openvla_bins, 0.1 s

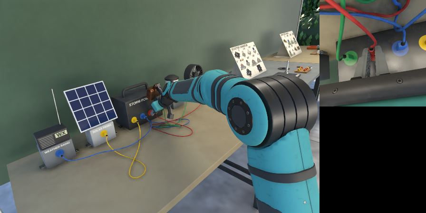R -32 34 1059, -42 45 79, -74 33 -58, 11. Camera 500, -9 -92 -39

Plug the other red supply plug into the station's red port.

127 128 129 128 128 128 0
